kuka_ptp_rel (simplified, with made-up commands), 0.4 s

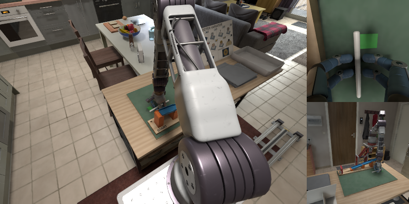R joints 21 62 106 4 12 -29, 645 -177 9, 0 1 -100, 100 8 0, 19, tips 18 -17 130, 18 17 131, -18 17 131, -18 -17 131. Torso joints 575. Base. Head -31 49. Camera 165 150 744, 56 -34 -76, -52 -85 0

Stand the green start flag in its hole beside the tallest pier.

GRIP(6.4)
SET_thumb({thumb_x 0.0, thumb_y 3.6, thumb_z 0.0})
SET_index({index_x 0.0, index_y -5.2, index_z 0.1})
SET_middle({middle_x 0.0, middle_y -5.2, middle_z 0.0})
SET_ring({ring_x 0.0, ring_y 5.0, ring_z 0.1})
